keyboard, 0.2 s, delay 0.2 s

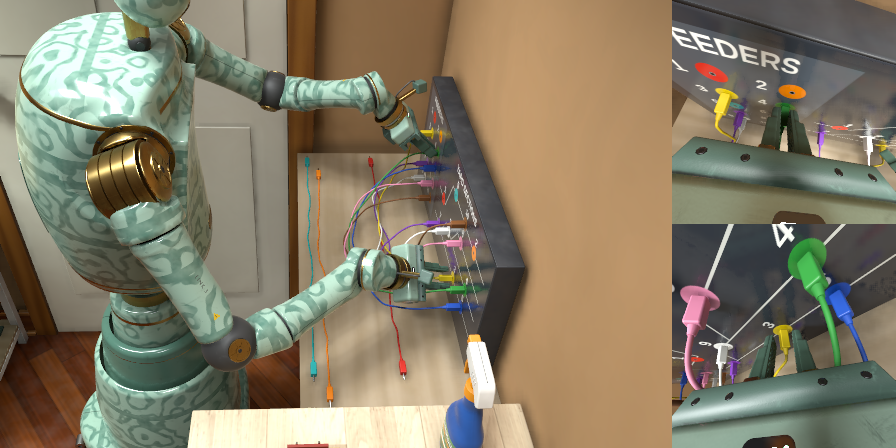R 258 950 931, 80 46 38, 4 59 -81, 24. L 247 830 1218, 72 69 5, 7 1 -100, 11. Base. Camera 1026, 3 66 75, 100 -4 0

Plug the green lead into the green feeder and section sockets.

R> x24 L> x11
